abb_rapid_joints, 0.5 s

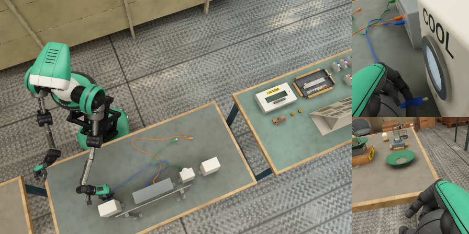R joints 44 -12 -47 78 -32 -96 124, 596 57 167, 67 23 -71, 35 -94 3, 6, tips 15 32 125, 16 62 125, 6 44 74, -10 40 66, -21 39 59. L joints 43 6 14 58 -49 -99 125, 535 486 29, 27 33 -90, 75 -66 -1, 1, tips 17 -34 106, 19 -56 108, 7 -44 65, -10 -42 57, -21 -41 52. Torso joints 323. Base. Camera 509 984 1948, -34 -14 -93, -37 93 -1
T_ROB_R: MoveAbsJ [44.3,-11.7,-47.3,77.9,-31.9,-95.5,123.5], vmax, fine, tool0;
T_ROB_R: g_MoveTo 5.7;
T_ROB_R: Set_thumb [15.4,32.0,124.5];
T_ROB_R: Set_index [15.5,61.8,125.2];
T_ROB_R: Set_middle [6.5,43.6,73.9];
T_ROB_R: Set_ring [-9.6,40.2,66.1];
T_ROB_R: Set_little [-21.2,39.4,59.4];
T_ROB_L: MoveAbsJ [43.1,6.0,14.0,57.7,-49.2,-98.8,125.3], vmax, fine, tool0;
T_ROB_L: g_MoveTo 0.9;
T_ROB_L: Set_thumb [17.3,-34.1,106.4];
T_ROB_L: Set_index [18.5,-55.9,108.3];
T_ROB_L: Set_middle [6.6,-44.1,64.5];
T_ROB_L: Set_ring [-10.4,-42.2,57.4];
T_ROB_L: Set_little [-21.5,-41.2,52.1];
Set_torso [323.0];
Set_base [0.0,0.0,0.0];

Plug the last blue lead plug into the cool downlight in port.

T_ROB_R: MoveAbsJ [44.3,-11.7,-47.3,77.8,-31.9,-95.5,123.5], vmax, fine, tool0;
T_ROB_R: g_MoveTo 5.6;
T_ROB_R: Set_thumb [15.3,32.0,124.5];
T_ROB_R: Set_index [15.4,61.7,125.2];
T_ROB_R: Set_middle [6.4,43.6,73.2];
T_ROB_R: Set_ring [-9.6,40.2,66.2];
T_ROB_R: Set_little [-20.9,39.4,59.4];
T_ROB_L: MoveAbsJ [44.7,6.8,14.2,55.1,-49.1,-97.7,125.7], vmax, fine, tool0;
T_ROB_L: g_MoveTo 0.0;
T_ROB_L: Set_thumb [18.4,-38.1,105.4];
T_ROB_L: Set_index [19.5,-51.9,106.2];
T_ROB_L: Set_middle [6.6,-44.3,65.3];
T_ROB_L: Set_ring [-10.7,-42.2,57.3];
T_ROB_L: Set_little [-20.9,-41.3,52.1];
Set_base [0.0,-0.1,0.0];
